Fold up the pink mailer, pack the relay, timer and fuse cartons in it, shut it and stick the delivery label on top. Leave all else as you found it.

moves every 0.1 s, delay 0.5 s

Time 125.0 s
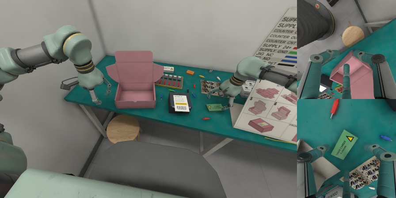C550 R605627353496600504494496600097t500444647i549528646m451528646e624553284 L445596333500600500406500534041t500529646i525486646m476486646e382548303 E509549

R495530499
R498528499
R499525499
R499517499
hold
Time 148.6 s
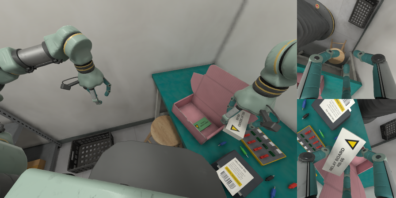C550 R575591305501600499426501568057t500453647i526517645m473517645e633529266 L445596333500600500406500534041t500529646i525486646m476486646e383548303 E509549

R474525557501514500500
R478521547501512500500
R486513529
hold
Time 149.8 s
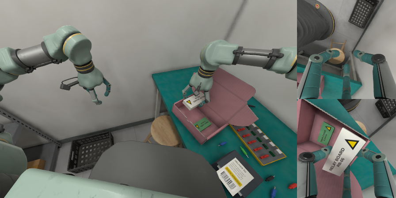C550 R558608341500600500450500587057t500453647i526517645m473517645e610537295 L445596333500600500406500534041t500529646i525486646m476486646e382548303 E509549

R501499499
hold
hold
R504518501
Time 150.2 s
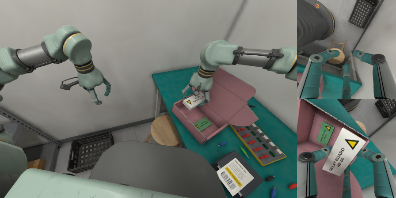C550 R558608341500600500450500587057t500453647i526517645m473517645e611537295 L445596333500600500406500534041t500529646i525486646m476486646e383548303 E509549

R508537503
R509552503
R506553502
R503550500
R501546499
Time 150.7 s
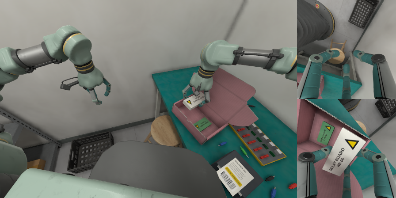C550 R559608341500600500450500587057t500453647i526517645m473517645e611538295 L445596333500600500406500534041t500529646i525486646m476486646e383548303 E509549

R500538499
R500529498
R500517499
hold
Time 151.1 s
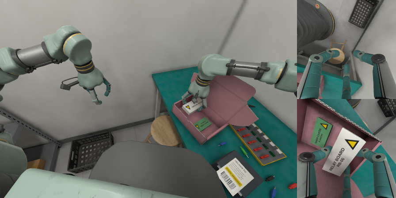C550 R561625343500600499450500587057t500453647i526517645m473517645e611550296 L445596333500600500406500534041t500529646i525486646m476486646e382548303 E509549

hold
hold
Rt500519496i498493499m501494499
Rt500506499i500496500m500497500
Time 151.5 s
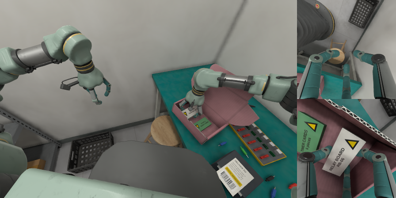C550 R561638343500600500450500587057t500453647i526517645m473517645e610558297 L445596333500600500406500534041t500529646i525486646m476486646e383548303 E509549

Rt500499500i501500500m499500500
Rt500498500i502500500m498500500
Rt500497500i504501500m496501500
Rt500497500i505501500m495501500
Rt500495500i515506501m487505501
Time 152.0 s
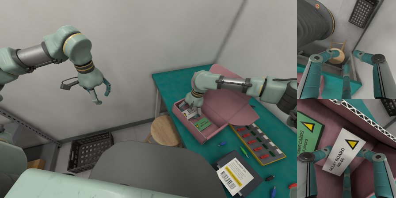C550 R561639343500600500450500587058t500453647i526518645m473518645e610558297 L445596333500600500406500534041t500529646i525486646m476486646e383548303 E509549

hold
Rt500499500m491504501
Rt500503500i507503501m494503501
Rt500505500m495502501
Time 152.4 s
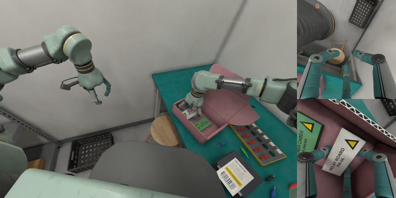C550 R561639343500600500450500587064t500449647i528519645m471520645e610558297 L445596333500600500406500534041t500529646i525486646m476486646e383548303 E509549

Rt500505500i504501501
hold
hold
R501497499
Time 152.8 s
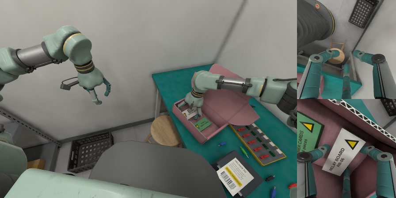C550 R561639343500600500450500587083t500446647i541524646m460524646e610558297 L445596333500600500406500534041t500529646i525486646m476486646e383548303 E509549

R501486498i501500500
R501471499
R500451499i498499500m501499500
R501438498m502499500
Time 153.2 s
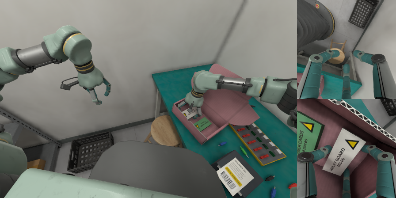C550 R561639343500600500450500587084t500451647i544525647m457525647e610558297 L445596333500600500406500534041t500529646i525486646m476486646e383548303 E509549

R504434490500501500500
R508438479500502500500
R516448461500504500500
R523457446500505500500
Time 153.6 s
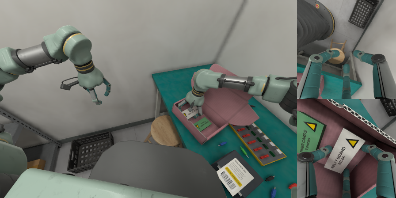C550 R561633343500600500450500587085t500451647i545525647m456525647e611553296 L445596333500600500406500534041t500529646i525486646m476486646e383548303 E509549

R527464435499506500500
R529466431499506500500
R529467430499507500500
R529467431499507500500
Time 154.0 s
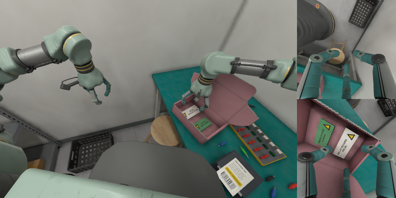C550 R563612339500600501451500587082t500451647i543524647m457525647e616538291 L445596333500600500406500534041t500529646i525486646m476486646e383548303 E509549

R533469435499507500500
R538472440499507500500
R547476448499507500500
R555480457499507500500
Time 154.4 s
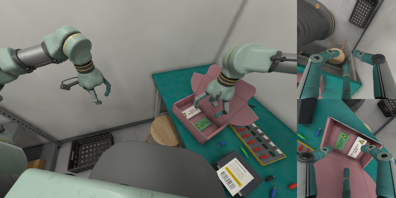C550 R571600318500600501457499590082t500451647i543524647m457525647e629530273 L445596333500600500406500534041t500529646i525486646m476486646e382548303 E509549

R564484467499508500500
R571488474498508500500
R576492479499508499500
R578497481499508499500
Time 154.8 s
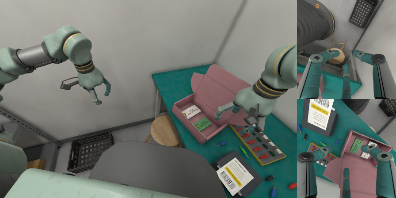C550 R583589297500600501465499594082t500451647i543524647m457525647e640528250 L445596333500600500406500534041t500529646i525486646m476486646e383548303 E509549

R577504483499508499500
R576512484499508499500
R574521486499507499500
R573528487499507499500
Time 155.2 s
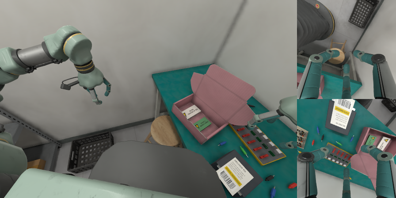C550 R605584286499600501474499596082t500451647i543524647m457525647e646540227 L445596333500600500406500534041t500529646i525486646m476486646e382548304 E509549

R572534488499507499500e497521484
R571538488500507499500e497518488
R570540488500507498500e498512492
R569540488500507498500
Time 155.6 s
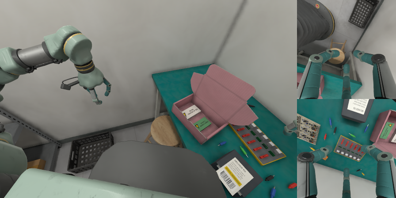C550 R630586281499600501482499598082t500451647i543524647m457525647e646551214 L445596333500600500406500534041t500529646i525486646m476486646e382548304 E509549

R565542488500507498500
R558544490500506498500
R542547492e503490510
R525548495500502498500e503490510
